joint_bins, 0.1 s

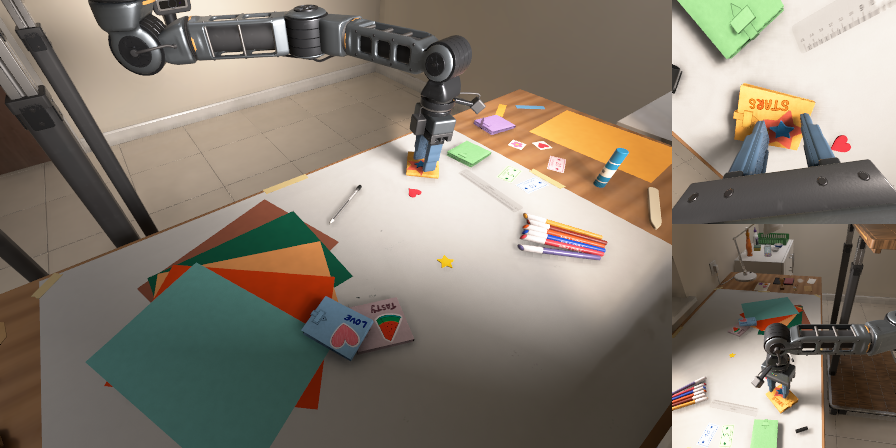R joints 27 92 90 53 88 92 -60, 747 -561 29, -1 1 -100, -34 -94 0, 41. Torso joints 89. Camera 216 -990 468, 38 60 -71, 83 -56 -2

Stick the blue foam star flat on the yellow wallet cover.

128 128 128 128 128 128 128 114 128
